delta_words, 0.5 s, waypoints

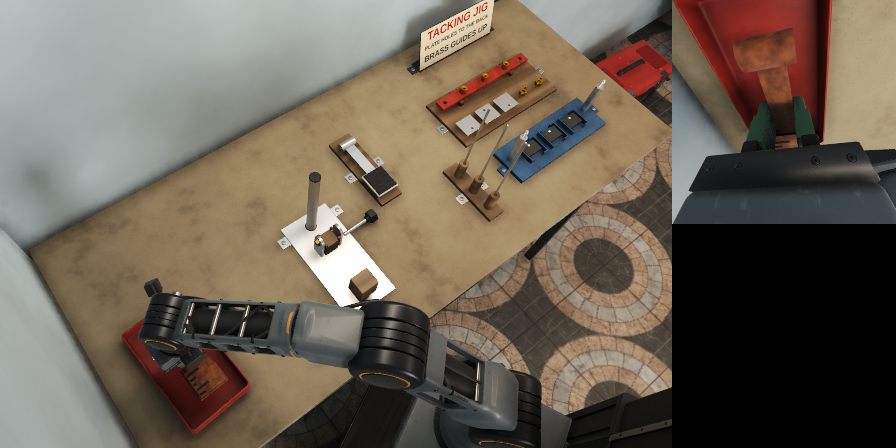R -193 1014 269, -3 100 4, 75 0 66, 24. Base. Camera 1088, 7 88 47, 100 -8 0

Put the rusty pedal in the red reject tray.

R left 11 down 8 near 7 tipaway 0 close 24 B500500500
